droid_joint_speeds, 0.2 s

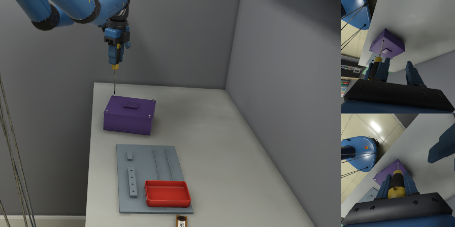R joints -46 53 39 0 -91 104, 526 244 222, 2 2 -100, 85 52 3, 32. L joints 27 32 74 39 -113 -101, 588 329 246, 11 -59 -80, 99 7 9, 44. Torso joints 842. Base. Camera -186 -1236 735, 51 76 -40, 85 -51 11

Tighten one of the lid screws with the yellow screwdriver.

[0.00, -0.02, 0.04, 0.01, -0.02, -1.94, 1.00, 0.00, 0.01, -0.02, 0.00, 0.01, -0.01, 0.53, 0.001, 0.000, 0.000, 0.00]
